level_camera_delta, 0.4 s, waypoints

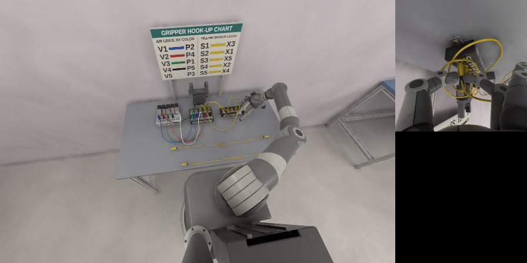R 333 849 744, -65 73 20, -33 -4 -94, 8, tips 0 -17 158, 30 121 161, 0 14 160, -30 124 157. Base. Camera 1763, 0 86 52, 100 0 0

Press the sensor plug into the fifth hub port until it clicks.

R502503501500500500492t500516490i500496503m500474483r500493506 B500500500
